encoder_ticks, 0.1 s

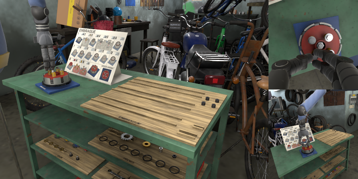R joints 101 -4 -124 86 -56 13 -45, 739 186 112, 1 0 -100, -69 -72 -1, 0, tips 0 -12 176, 15 10 177, -15 8 177. Torso joints 783. Base. Camera -171 -511 403, 90 24 -37, 25 -97 0
3197,2005,635,3027,1414,2192,1531,0,0,-12,176,15,10,177,-15,8,177,783,0,0,2048

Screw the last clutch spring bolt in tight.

3158,2027,691,3014,1351,2156,1813,0,0,-4,173,15,5,176,-15,2,175,783,0,0,2048
